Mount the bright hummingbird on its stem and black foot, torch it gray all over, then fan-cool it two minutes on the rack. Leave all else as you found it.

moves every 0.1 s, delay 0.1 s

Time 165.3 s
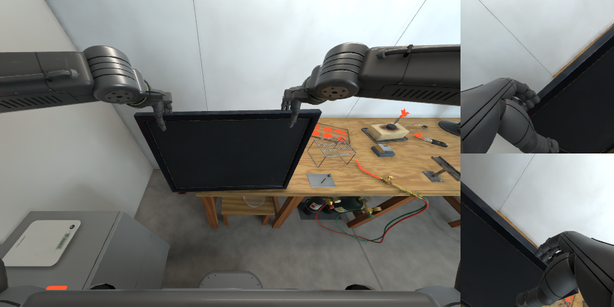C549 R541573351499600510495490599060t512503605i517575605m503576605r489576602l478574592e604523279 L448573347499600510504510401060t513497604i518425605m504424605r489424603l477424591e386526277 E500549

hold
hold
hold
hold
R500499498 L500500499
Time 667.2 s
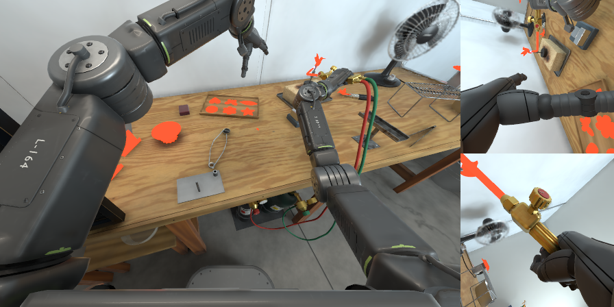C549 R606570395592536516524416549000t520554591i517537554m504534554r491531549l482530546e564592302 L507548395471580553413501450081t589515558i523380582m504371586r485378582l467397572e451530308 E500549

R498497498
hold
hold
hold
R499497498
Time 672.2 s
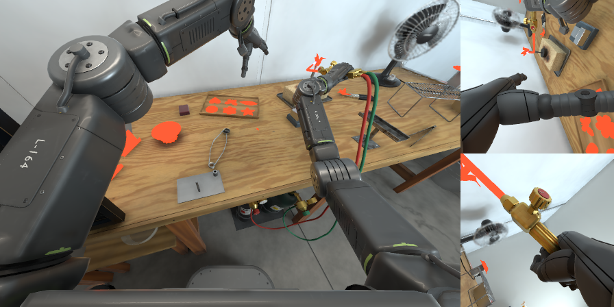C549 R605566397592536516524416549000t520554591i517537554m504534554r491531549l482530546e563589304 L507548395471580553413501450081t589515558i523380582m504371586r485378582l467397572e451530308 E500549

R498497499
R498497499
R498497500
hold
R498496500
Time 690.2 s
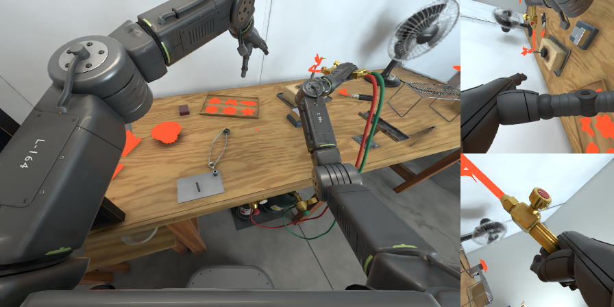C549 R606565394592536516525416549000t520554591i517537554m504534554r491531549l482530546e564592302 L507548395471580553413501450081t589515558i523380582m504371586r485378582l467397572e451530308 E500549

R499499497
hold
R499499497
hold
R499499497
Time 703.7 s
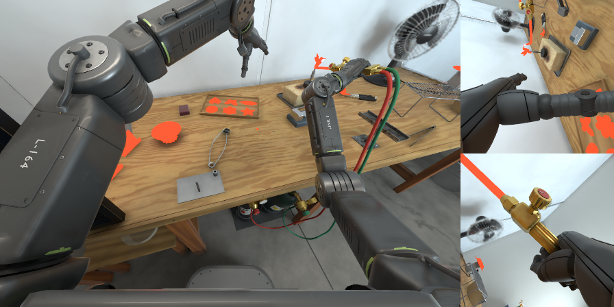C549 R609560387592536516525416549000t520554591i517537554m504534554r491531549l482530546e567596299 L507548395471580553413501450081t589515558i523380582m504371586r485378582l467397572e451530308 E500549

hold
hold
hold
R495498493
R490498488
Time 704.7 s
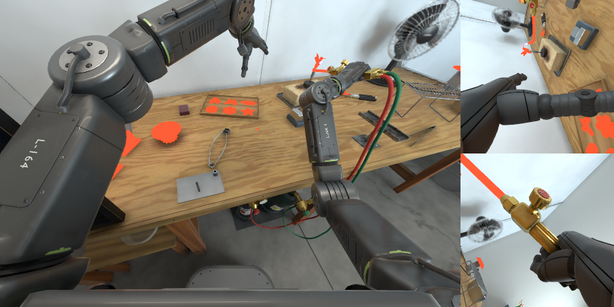C549 R604559379591536518524416550000t520554591i517537554m504534554r491531549l482530546e566601296 L507548395471580553413501450081t589515558i523380582m504371586r485378582l467397572e451530308 E500549

R511483476500484501500e516516481
R513483480500484500500
R511484484500487500500
R506489489500491500500
R502492494
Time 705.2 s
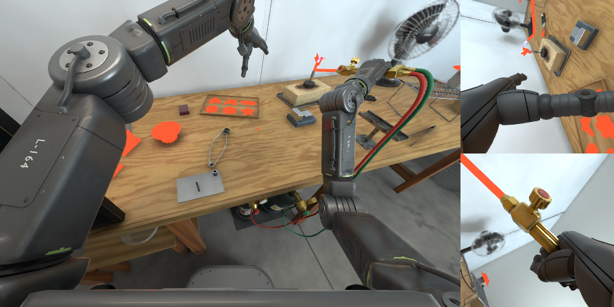C549 R608554372586537535514417553000t520554591i517537554m504534554r491531549l482530546e570608289 L507548395471580553413501450081t589515558i523380582m504371586r485378582l467397572e451530308 E500549

hold
hold
hold
hold
hold
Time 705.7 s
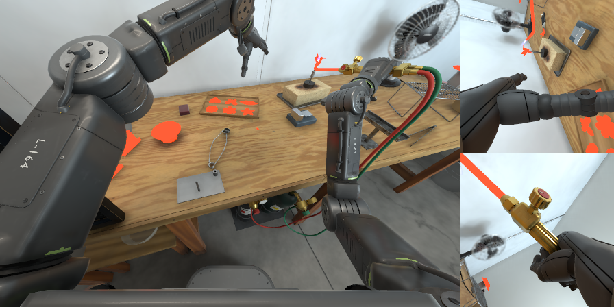C549 R608554372585537537512416554000t520554591i517537554m504534554r491531549l482530546e572608288 L507548395471580553413501450081t589515558i523380582m504371586r485378582l467397572e451530308 E500549

hold
B499499499
B494493493
B486482483
B476470472
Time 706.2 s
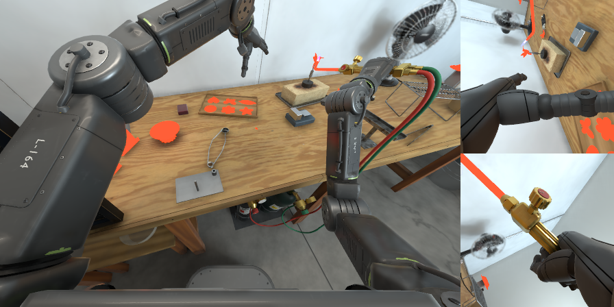C549 R609553371586536537512417554000t520554591i517537554m504534554r491531549l482530546e573608288 L507549395471580552413501450081t589515558i523380582m504371586r485378582l467397572e451530307 E500549

B468461463
B462456457
B460453455
B462455457
B466460461
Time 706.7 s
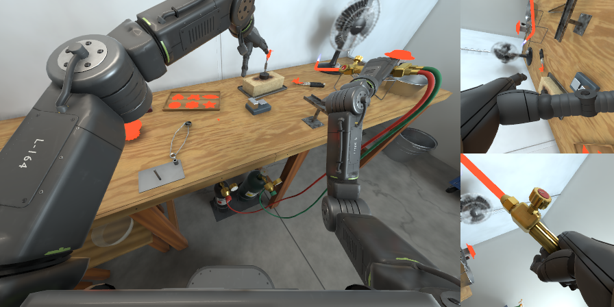C549 R608554371585537537513416553000t520554591i517537554m504534554r491531549l482530546e568608291 L507548395471580553413501450081t589515558i523380582m504371586r485378582l467397572e447530309 E500549

R496498500 B473468468
B482477478
B492489490
hold
hold
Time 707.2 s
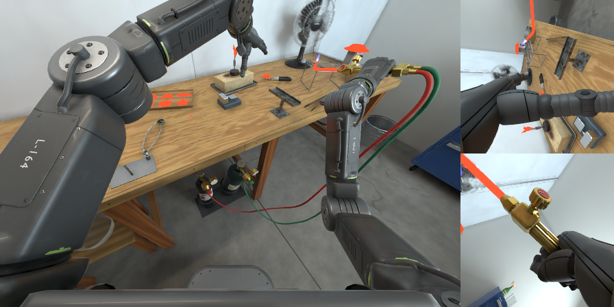C549 R607554372585537538512416553000t520554591i517537554m504534554r491531549l482530546e571608289 L506548396471580553413501450081t589515558i523380582m504371586r485378582l467397572e450530309 E500549

hold
hold
hold
hold
hold
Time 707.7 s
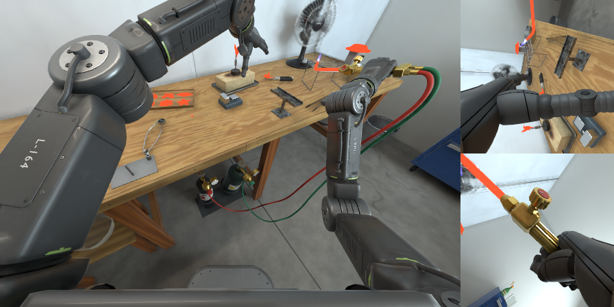C549 R608554372585537537512416553000t520554591i517537554m504534554r491531549l482530546e572608288 L507548395471580553413501450081t589515558i523380582m504371586r485378582l467397572e451530308 E500549

hold
hold
hold
hold
hold
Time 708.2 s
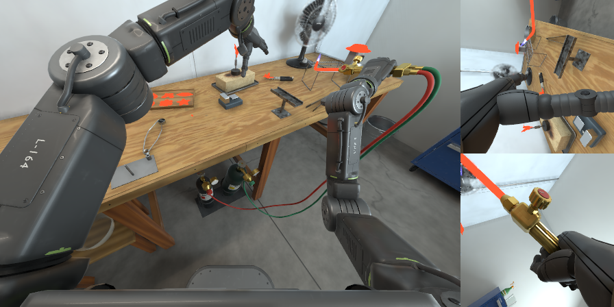C549 R608554372585537537512416554000t520554591i517537554m504534554r491531549l482530546e572608288 L507548395471580553413501450081t589515558i523380582m504371586r485378582l467397572e451530308 E500549

hold
hold
hold
hold
hold
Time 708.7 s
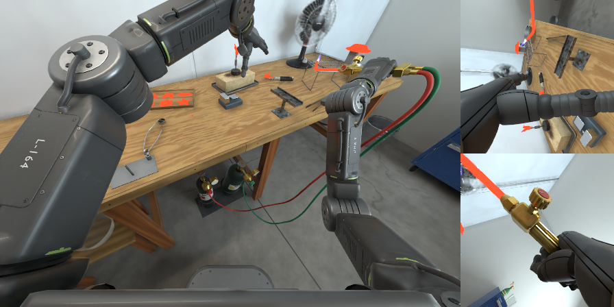C549 R608554372585536537512416554000t520554591i517537554m504534554r491531549l482530546e572608288 L507548395471580553413501450081t589515558i523380582m504371586r485378582l467397572e451530308 E500549

hold
hold
hold
hold
hold
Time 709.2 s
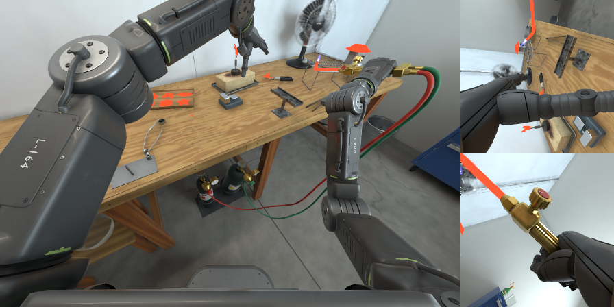C549 R608554372585536537512416554000t520554591i517537554m504534554r491531549l482530546e572608288 L507548395471580553413501450081t589515558i523380582m504371586r485378582l467397572e451530308 E500549

hold
hold
hold
hold
hold
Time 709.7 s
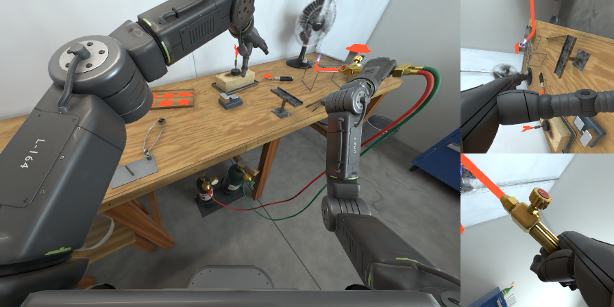C549 R608554372585536537512416554000t520554591i517537554m504534554r491531549l482530546e572608288 L507548395471580553413501450081t589515558i523380582m504371586r485378582l467397572e451530308 E500549

hold
hold
hold
hold
hold
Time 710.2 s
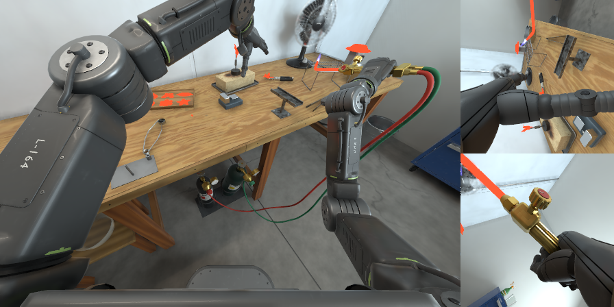C549 R608554372585536537512416554000t520554591i517537554m504534554r491531549l482530546e572608288 L507548395471580553413501450081t589515558i523380582m504371586r485378582l467397572e451530308 E500549

hold
hold
hold
hold
hold
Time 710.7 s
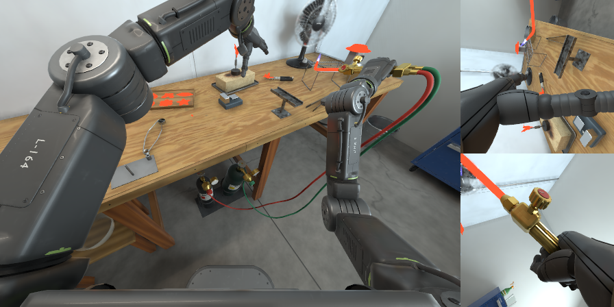C549 R608554372585536537512416554000t520554591i517537554m504534554r491531549l482530546e572608288 L507548395471580553413501450081t589515558i523380582m504371586r485378582l467397572e451530308 E500549

hold
hold
hold
hold
hold
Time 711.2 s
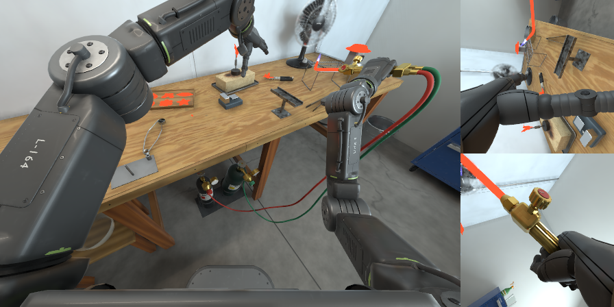C549 R608554372585536537512416554000t520554591i517537554m504534554r491531549l482530546e572608288 L507548395471580553413501450081t589515558i523380582m504371586r485378582l467397572e451530308 E500549

hold
hold
hold
hold
hold
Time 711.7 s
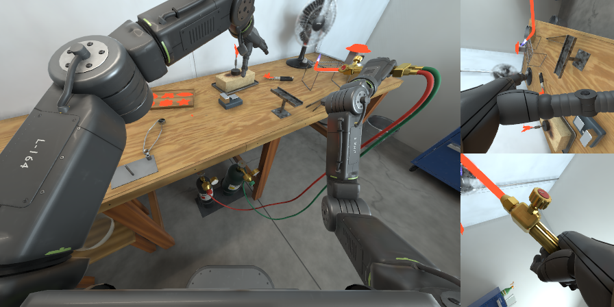C549 R608554372585536537512416554000t520554591i517537554m504534554r491531549l482530546e572608288 L507548395471580553413501450081t589515558i523380582m504371586r485378582l467397572e451530308 E500549

hold
hold
hold
hold
hold
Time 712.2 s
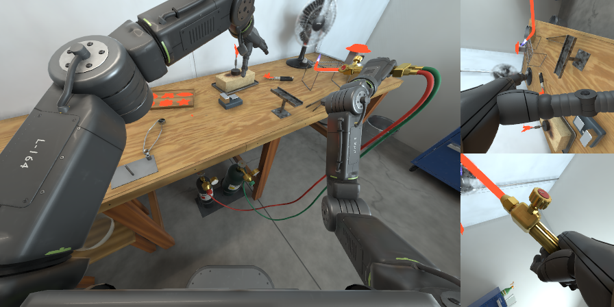C549 R608554372585536537512416554000t520554591i517537554m504534554r491531549l482530546e572608288 L507548395471580553413501450081t589515558i523380582m504371586r485378582l467397572e451530308 E500549

hold
hold
hold
hold
hold
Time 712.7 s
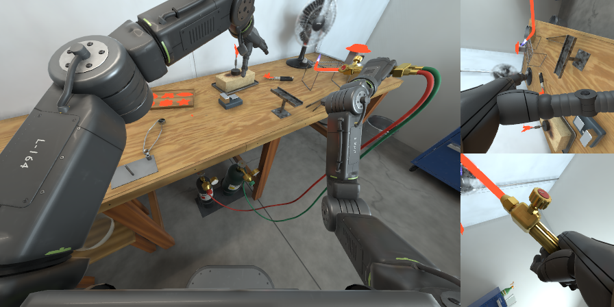C549 R608554372585536537512416554000t520554591i517537554m504534554r491531549l482530546e572608288 L507548395471580553413501450081t589515558i523380582m504371586r485378582l467397572e451530308 E500549

hold
hold
hold
R506497500501499504500 L489501499499498497500
R514497503502497507500 L479503499497497495500
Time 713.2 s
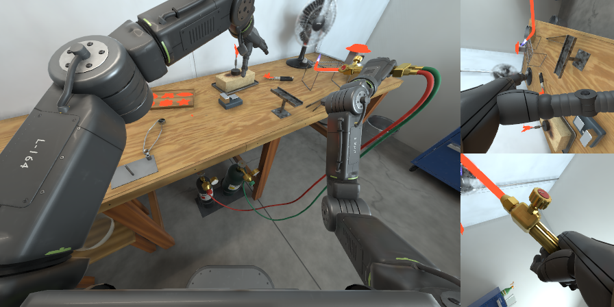C549 R608554372585537537512416554000t520554591i517537554m504534554r491531549l482530546e572608288 L507548395471580553413501450081t589515558i523380582m504371586r485378582l467397572e451530308 E500549

R521499507503493512500 L466507500495494491500
R523503511503490516500 L458510500494493489500
R520508513503487519500 L456512499494493488500
R514512514502486520500 L457514499494493489500
R507515514501485521500 L460515497495494489500
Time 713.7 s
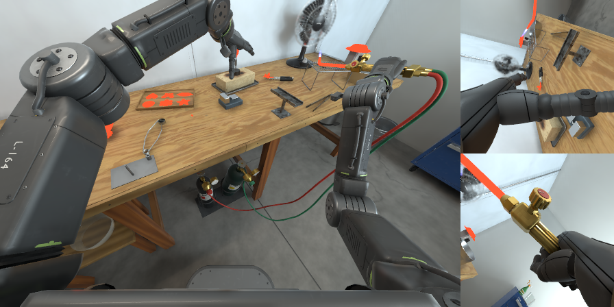C549 R616556376574549547521418552000t520554591i517537554m504534554r491531549l482530546e575606289 L495552396477586546418508444081t589515558i523380582m504371586r485378582l467397572e440532309 E500549

R501518514499484521500 L463516496496494490500e463511497
R495520513499484520500 L466517495497495491500
R491521512498483520500 L469517495497495492500
R487523511498483519500 L472518494497496492500
R484523510497483519500 L474518494498496492500
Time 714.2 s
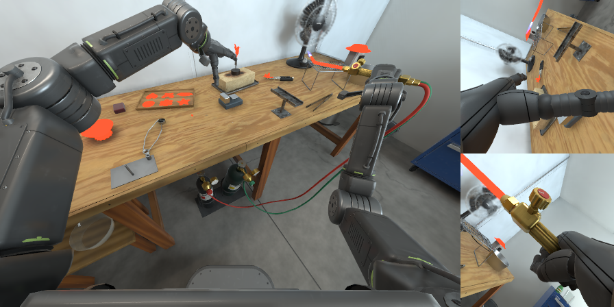C549 R615564382547565559530425559000t520554591i517537554m504534555r491531549l482530546e577605289 L482558395485590540423515437081t589515558i523380582m504371586r485378582l467397572e425536307 E500549

R481524508496484519500 L476519493498497493500
R479524506496484519500 L478518492498497494500
R476525503495484519500 L480519491499497494500
R475525501495484519500 L482519491499498494500
R472525499495484519500 L484520491499498494500
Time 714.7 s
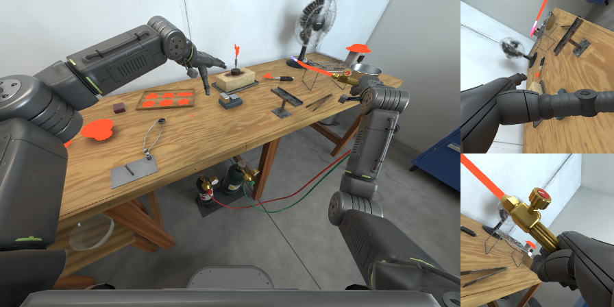C549 R607575386517576563534436569000t520554591i517537554m504534555r491531549l482530546e577606288 L474566392492592537428520434081t589515558i523380582m504371586r485378582l467397572e414542305 E500549

R471525498495484519500e500505494 L485520490499499494500
R469525496495484519500e499506494 L487520489499499495500
R469524494494484519500 L489520489499499495500
R467523491494484519500 L490521488499499495500
R466524489493484519500 L491521488499500495500
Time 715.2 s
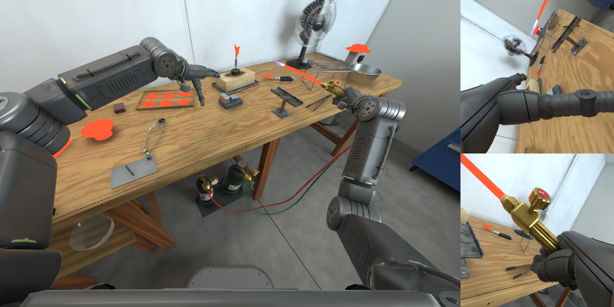C549 R595586385484580558533449580000t520554591i517537554m504534555r491531549l482530546e576609286 L469574389498593537430525433081t589515558i523380582m504371586r485378582l467397572e406547302 E500549

R465523487494484519500 L492522487499500495500e486512493
R465522485494484519500e497510490 L493521487499501495500e486510492
R464522483493484519500e506510485 L495521486499501495500
R464522481493485519500e515510481 L496521485499501495500
R463522479493485519500e519508478 L498521485499501495500
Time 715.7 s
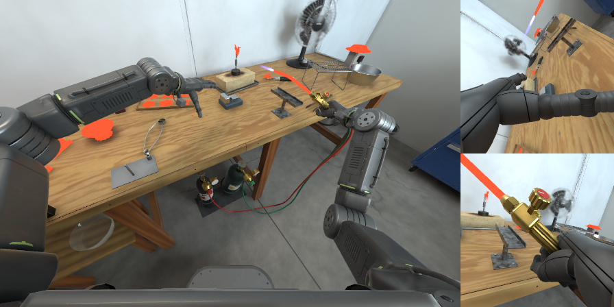C549 R580595380454576545526463589000t520554591i517537554m504534555r491531549l482530546e575613282 L467582385504593535432528433081t589515558i523380582m504371586r485378582l467397572e400551298 E500549

R462522478493485519500e515508478 L499522484499502495500
R459522477493484519500e513508478 L500522483499502495500
R458522476492484519500e506509481 L500522483499502496500
R456522475492485519500e501510482 L501521483499502496500
R454522474492485519500e500510482 L503521482499503495500
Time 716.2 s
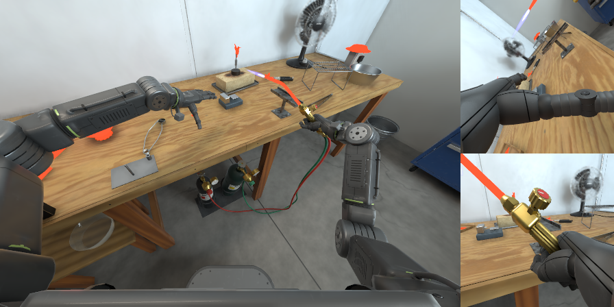C549 R564604371428565527515477596000t520554591i517537554m504534555r491531549l482530546e580617273 L467591379510593534432532434081t589515558i523380582m504371586r485378582l467397572e395556295 E500549

R452522473493485519500e495512483 L504520482499503495500
R449522473493485519500 L505520481499503495500
R448522472493485519500 L506520481499503495500
R445521472493485519500 L506520480498504495500
R444520471493485519500 L507520480498504495500
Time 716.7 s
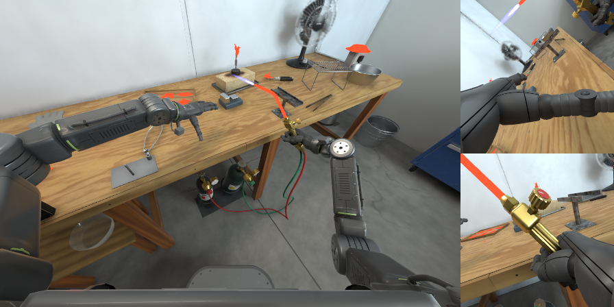C549 R545612361411546506500488599000t520554591i517537554m504534555r491531549l482530546e577622266 L469599372517593533432535436081t589515558i523380582m504371586r485378582l467397572e392560292 E500549

R443519471494486519500e476513486 L508520480498504496500
R442517471494486518500e480511485 L509519480499504496500
R442516471494487518500e486509485 L509519480499504496500
R442514471495488517500e488508486 L510517480499505495500
R442512470495489517500e491506487 L511517480499505495500
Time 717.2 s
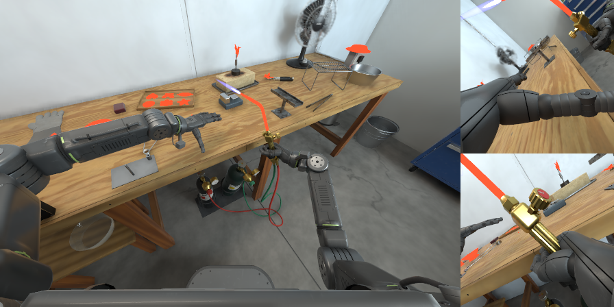C549 R523619350403522486484495599000t520554591i517537554m504534555r491531549l482530546e568627260 L472607365524592530431538439081t589515558i523380582m504371586r485378582l467397572e390565290 E500549

R442511470496489516500e493505488 L512517480499505495500
R441510469497490514500e493504490 L513517480499505496500
R442508468499491512500e493504492 L514517480499505496500
R443506468501491509500e493503494 L515516480499505496500
R451504471502493507500e495502496 L513513483499505496500
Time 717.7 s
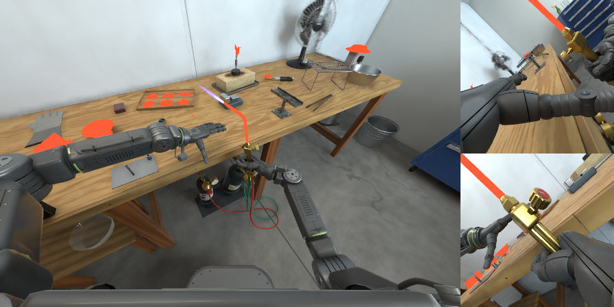C549 R500623338404501472472494596000t520554591i517537554m504534555r491531549l482530546e565629255 L477613358532591527429541443081t589515558i523380582m504371586r485378582l467397572e389569288 E500549

R461502476503494505500e494502497 L511510488
R475500484502497503500
L505503496
L502500497500501500500
hold
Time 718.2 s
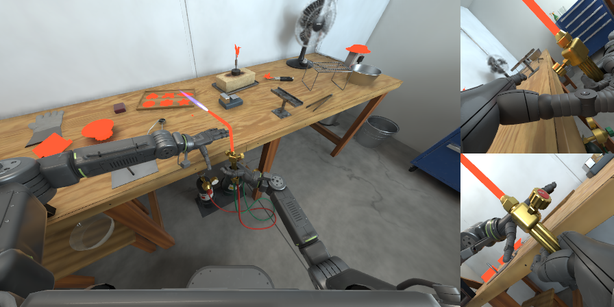C549 R488623330406496466467490594000t520554591i517537554m504534555r491531549l482530546e562630254 L481617355535590525428543445081t589515558i523380582m504371586r485378582l467397572e390572288 E500549

hold
R500499499501500499500
hold
hold
hold
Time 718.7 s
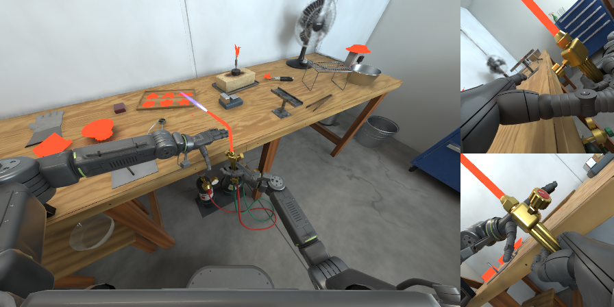C549 R488623330406496466467490594000t520554591i517537554m504534555r491531549l482530546e562630253 L481617355535590524428543446081t589515558i523380582m504371586r485378582l467397572e390572288 E500549

hold
R502499499 L502499500
hold
R502500500500500499500
hold
